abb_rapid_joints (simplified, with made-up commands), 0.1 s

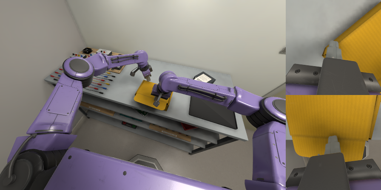R joints 92 26 85 102 -74 -85 105, 493 14 964, 21 20 -96, -2 -98 -21, 0. L joints 103 17 57 59 -38 -66 -12, 668 94 944, 17 -25 -95, -87 -49 -3, 0. Torso joints 769. Base. Head 13 53. Camera 122 16 1477, 59 13 -80, 22 -98 0
T_ROB_R: MoveAbsJ [91.9,25.5,84.6,102.3,-74.3,-84.7,105.2], v10, fine, tool0;
T_ROB_R: g_MoveTo 0.0;
T_ROB_L: MoveAbsJ [102.6,16.8,57.0,59.0,-38.3,-65.9,-11.8], v10, fine, tool0;
T_ROB_L: g_MoveTo 0.0;
Set_torso [769.1];
Set_base [0.0,0.0,0.0];
Set_head [12.6,53.0];

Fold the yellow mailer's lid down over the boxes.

T_ROB_R: MoveAbsJ [91.6,25.3,84.7,101.6,-74.3,-84.6,104.7], v30, fine, tool0;
T_ROB_L: MoveAbsJ [101.2,16.0,57.0,57.1,-38.2,-65.7,-12.8], v80, fine, tool0;
Set_head [12.5,52.9];
